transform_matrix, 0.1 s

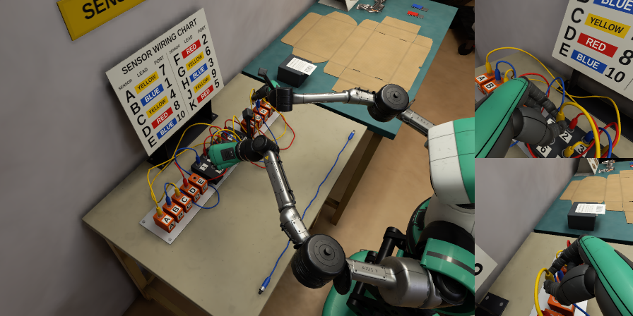R 792 -132 1008, 70 3 -71, 5 -100 0, 1, tips 14 35 124, 16 58 126, 6 45 63, -10 43 55, -22 42 51. L 778 146 987, 58 -41 -71, -58 -82 0, 1, tips 20 -35 124, 16 -57 125, 6 -45 62, -10 -43 55, -22 -42 51. Base. Camera 346 692 1805, 33 -53 -78, -84 -55 2
right matrix: 0.708 0.048 0.704 0.792 0.036 -0.999 0.032 -0.132 0.705 0.003 -0.709 1.008; gripper: 0.001; thumb: 0.014 0.035 0.124; index: 0.016 0.058 0.126; middle: 0.006 0.045 0.063; ring: -0.010 0.043 0.055; little: -0.022 0.042 0.051
left matrix: 0.579 -0.577 0.577 0.778 -0.408 -0.817 -0.408 0.146 0.706 0.001 -0.708 0.987; gripper: 0.001; thumb: 0.020 -0.035 0.124; index: 0.016 -0.057 0.125; middle: 0.006 -0.045 0.062; ring: -0.010 -0.043 0.055; little: -0.022 -0.042 0.051
base: 0.000 0.000 0.000

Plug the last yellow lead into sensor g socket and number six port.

right matrix: 0.705 0.041 0.708 0.793 0.029 -0.999 0.029 -0.132 0.708 0.000 -0.706 0.979; gripper: 0.000; thumb: 0.017 0.047 0.120; index: 0.018 0.047 0.122; ring: -0.010 0.043 0.056; little: -0.021 0.042 0.051
left matrix: 0.577 -0.577 0.578 0.777 -0.409 -0.817 -0.407 0.146 0.707 -0.001 -0.707 0.961; gripper: 0.000; thumb: 0.019 -0.047 0.120; index: 0.017 -0.048 0.122; middle: 0.006 -0.045 0.063; ring: -0.011 -0.043 0.056; little: -0.021 -0.042 0.051
